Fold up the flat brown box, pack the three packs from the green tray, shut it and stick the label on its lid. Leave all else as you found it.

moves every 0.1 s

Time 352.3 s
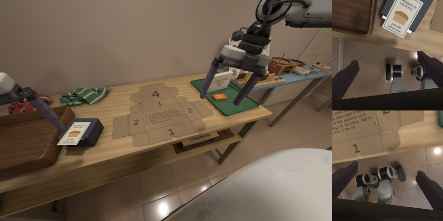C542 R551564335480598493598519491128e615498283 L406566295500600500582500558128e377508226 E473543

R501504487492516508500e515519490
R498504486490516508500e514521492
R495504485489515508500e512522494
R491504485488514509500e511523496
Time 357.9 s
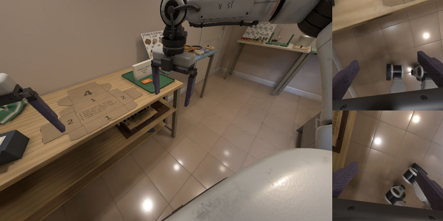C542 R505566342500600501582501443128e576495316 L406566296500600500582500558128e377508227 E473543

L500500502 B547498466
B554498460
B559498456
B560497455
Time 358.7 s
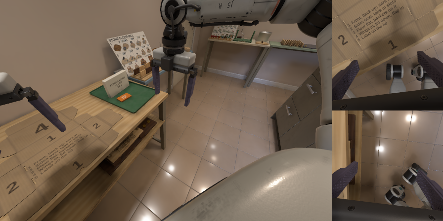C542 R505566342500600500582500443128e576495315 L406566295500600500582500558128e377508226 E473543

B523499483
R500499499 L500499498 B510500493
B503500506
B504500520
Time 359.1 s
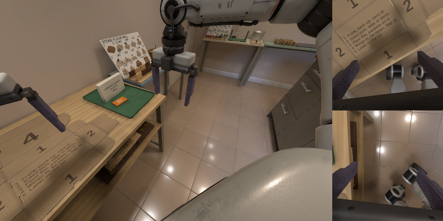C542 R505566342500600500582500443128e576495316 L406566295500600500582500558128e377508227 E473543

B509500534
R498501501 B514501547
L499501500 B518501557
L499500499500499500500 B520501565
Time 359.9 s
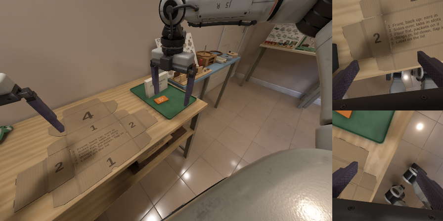C542 R505566342500600500583500444128e575495316 L405566295500600500581500558128e377508226 E473543

B517501556
R501500499 B513501546
L501500501 B509500534
B505500519
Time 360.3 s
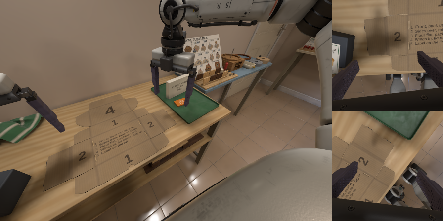C542 R505566342500600500583500444128e576495316 L406566295500600500581500558128e377508226 E473543

R501500500500501500500
R502500500 L502499501500501500500
hold
L500500500
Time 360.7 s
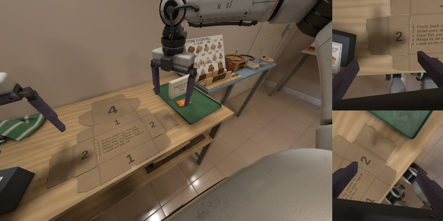C542 R505566342500600500582500443128e575495316 L406566296500600500582500558128e377508227 E473543

hold
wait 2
E506501
E526503
E555506
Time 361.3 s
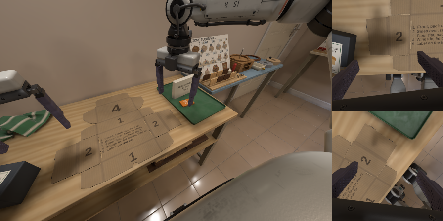C543 R512566342500600500579500438128e580495311 L410566301500600500585500553128e377508234 E477544

E578509
E583510
E566508
hold
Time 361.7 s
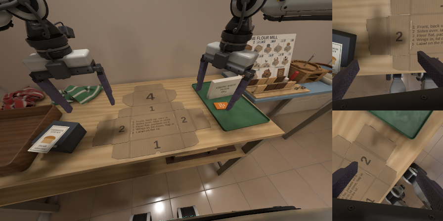C545 R546565332500600500555500416128e602495281 L437565326500600500597500523128e384507273 E495546

hold
hold
hold
hold
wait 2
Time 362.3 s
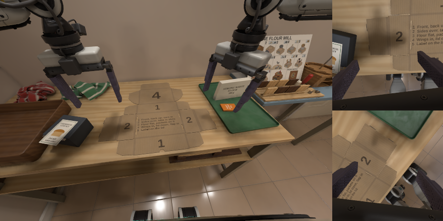C545 R550565330500600500552500414128e603495278 L440565328500600500598500519128e386507277 E497546

R494505495500502500460 L508507503
R488511489500504500460 L518515506500501500500
R481517484500505500460 L528523510500502500500
R476521480500507500500 L535529513500502500500
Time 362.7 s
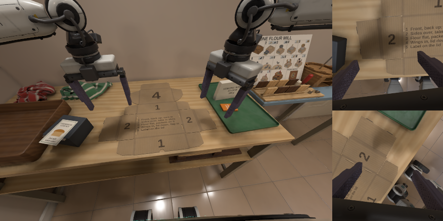C545 R543571325500600500546500411099e602494279 L449572331500600500598500518128e390509281 E497546

R473524478500508500460 L538533514500502500500
R473525477500509501460 L539533514500502500500
R472525476500509501460e484496508 L539532514501503500500e532510522
R472524476500508501460e480494510 L539532514e534511519
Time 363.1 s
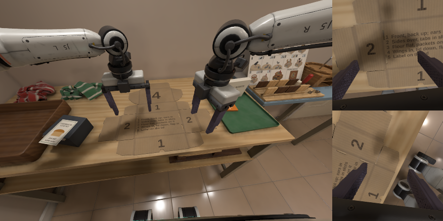C545 R531581315501600501534500406078e596493282 L467587337499600499599501514128e404513292 E497546

R471524475499508501500 L538533514501502499500
R471525476499509501460 L537533513501502499500
R472525477500509500460 L528533510501502500500
R473524477500508500460 L517532507
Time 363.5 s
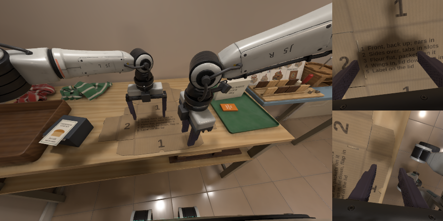C545 R518593305501600500521500402048e585492288 L481602341499600500599501511128e419521299 E497546

R474522477500508501460 L507527503
R477520480500507501500 L502520501
R483515485500505501475e477499505 L500514500
R489509491500504501500 L499511500
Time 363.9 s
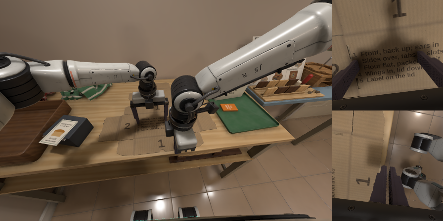C545 R509601297500600500512500401006e573492292 L482610342500600500599500511128e421526300 E497546

R495504496 L500506500
hold
R500500500
hold
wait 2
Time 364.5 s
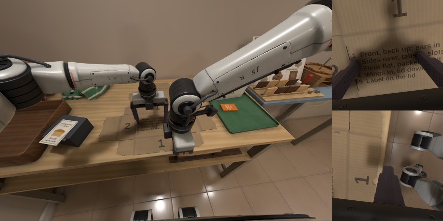C545 R508601297500600500511500401000e571492293 L482611342500600500599500511128e421527301 E497546

R499503501500502500500 L500506500
R499506501500504500500 L500510500
R499511502500507500500 L500514500
R499516503500510500500 L499517500
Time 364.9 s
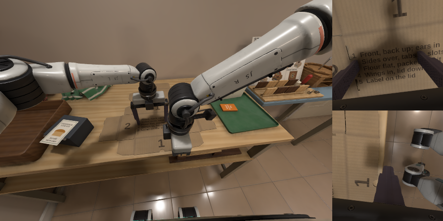C545 R508605297500600500503500400000e570493294 L482611342500600501599500511128e421527301 E497546

R498518504500512500500 L499517500499500500500
R498516504499511500500
R499513504499506500500
R499510504500502500500
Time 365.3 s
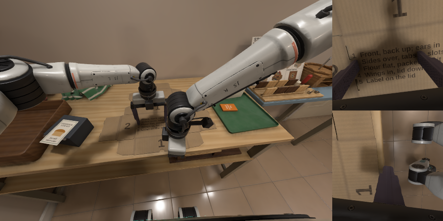C545 R507611298500600500490500401000e566496297 L482611342500600500599500511128e421528301 E497546

R499506506
R499503509
R500501507
R500501505500500501500
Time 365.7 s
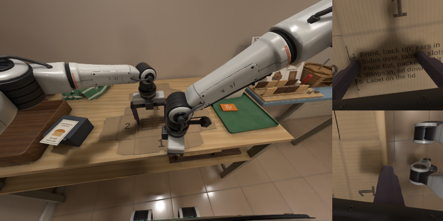C545 R507612300500600500490500401000e566498297 L482611342500600500599500511128e422528301 E497546

R501500504500499507500
R501499504501498513500
R501498504501495515500
R500498504501492514500e540512495
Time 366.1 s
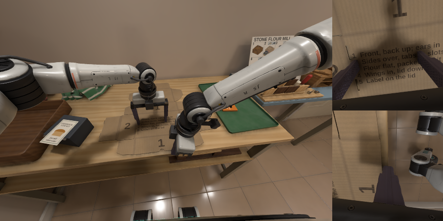C545 R507611300482598501496500400000e577499296 L482611342500600500599500511128e421528301 E497546

R501498505502488511500e538519496
R501498505504486509500e532518495
R501499505507489509500e527513493
R500498505509493509500e528514492
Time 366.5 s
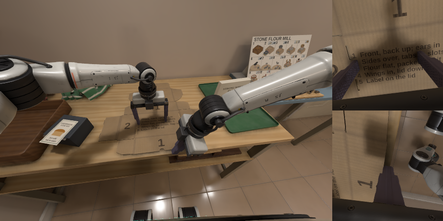C545 R508611301467594504512508401000e592507293 L482611342500600500599500511128e421528301 E497546

R499496505509496510500e531520490
R499494506508498511500e532522487
R499492506508500508500e523514489
R498490507508501504500
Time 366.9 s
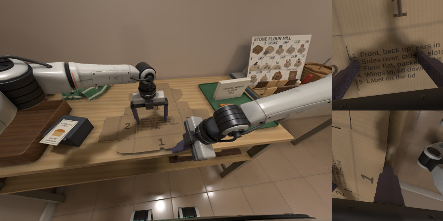C545 R507608302456589514513522403000e604515289 L482611342500600500599500512127e421528301 E497546

R498487508509502502500
R498484511508502502500
R499482516504501501500
R500482522500501500500
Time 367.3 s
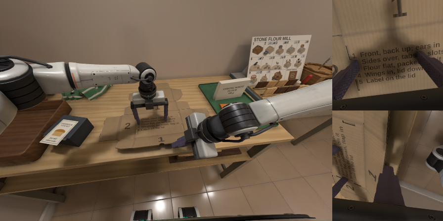C545 R507602305455587521510529405000e606513286 L482611343500600501599500512127e421528301 E497546

R502483532497506501500e500485494
R505485542497510501500e500489496 L499518498
R508492550500509501500e500497499
R509500551502507500500
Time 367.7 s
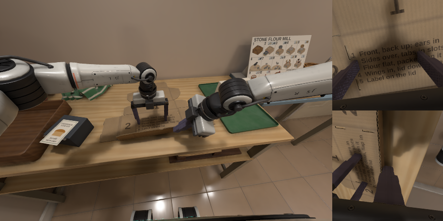C545 R510596321456587523500526403000e606509285 L482611343500600501599500512127e422528302 E497546

R507509545503505500500
R505515539
R503517529502502499500
R502515519
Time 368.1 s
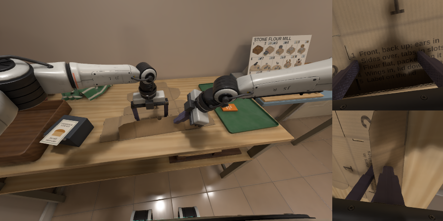C545 R511601334456586526497528404000e604513288 L482611343500600501599500512127e422528301 E497546

R501509511
hold
hold
R503503505500500499500
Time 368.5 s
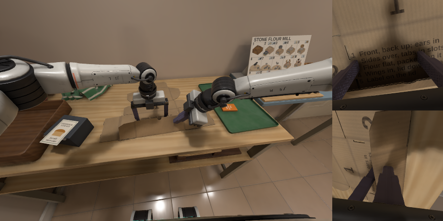C545 R511602335456586527497528404000e603514289 L482611343500600501599500512127e422528302 E497546

R503500501500497498500
R503495497500494498500
R503491490501490497500
R501489486501486496500
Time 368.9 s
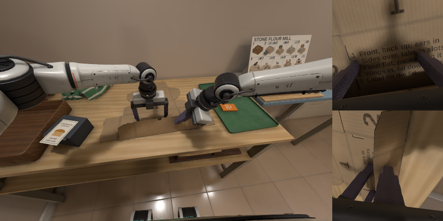C545 R512599331456587522510529405000e605513287 L482611343500600501599500512127e422528301 E497546

R499490484501483496500e502493496
R498492484501482497500
R503496484501482497500
R507499485501482497500
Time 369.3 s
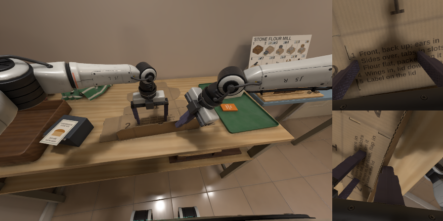C545 R513596323456589512536529411000e606512286 L482611343500600501599500512127e422527301 E497546

R512501485501482498500
R516503486501483498500
R521507488502483499500
R527510490502482499500
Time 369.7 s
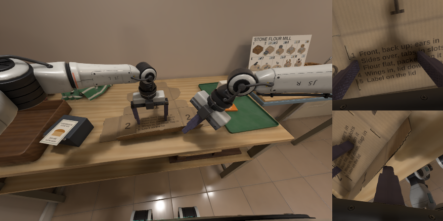C545 R521597316457590503559531425000e612516281 L482611343500600501599500512127e422527301 E497546

R536513494501483499500
R539515498501486499500e520512480
R531513499501490499500e513506485
R519508501501493499500e508505491
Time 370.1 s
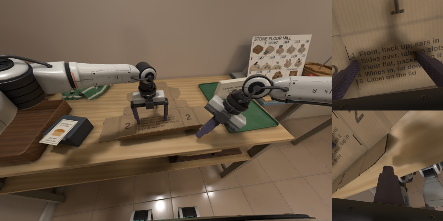C545 R535602314457590497572532438000e620521273 L482611343500600501599500512127e422527301 E497546

R509505502e504503496
R503503501
hold
hold
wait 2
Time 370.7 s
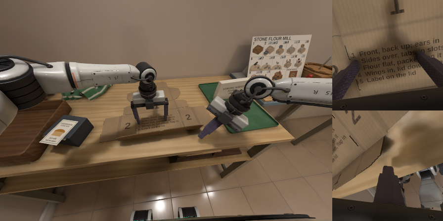C545 R536603314458591496573531439000e621522272 L482611343500600501599500512127e422527301 E497546

R500501503
R499502503
R499502502
hold
hold
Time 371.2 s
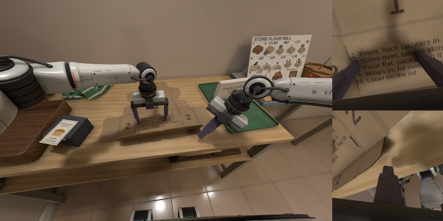C545 R536603315458591496573531439000e621522272 L482611343500600501599500512127e422527301 E497546

R502507509500497500500
R503512518500495500500
R501507528499496500500
R498497536499498500500
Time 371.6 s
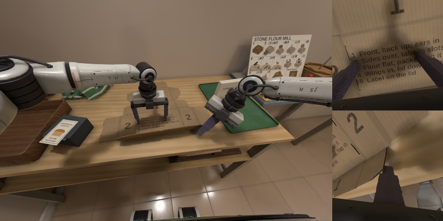C545 R537606321458591494576531443000e618524277 L482611343500600501599500512127e422527301 E497546

R491492538500499500500
R482490536e475496524
R474493531e471496525
R468497524e470496523
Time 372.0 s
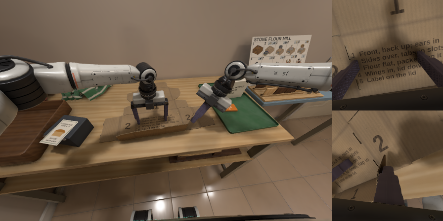C545 R530602336458591492577531444000e607523288 L482611343500600501599500512127e422528301 E497546

R464498509
R464496494
R470498482
R477502477
